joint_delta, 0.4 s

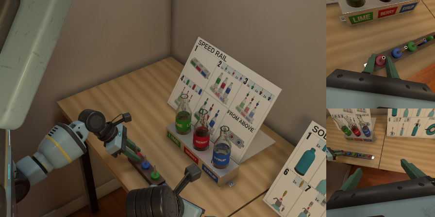R joints 63 29 -52 126 -134 88 33, 443 -50 1071, 50 42 -76, 65 -76 0, 110. L joints 7 2 30 106 31 -74 135, 417 393 802, 63 -16 -76, -26 -97 -1, 29. Torso joints 505. Base. Camera 247 -536 1794, 21 74 -64, 96 -28 0

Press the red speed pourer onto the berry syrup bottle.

L502502501511500488506471 B500500500
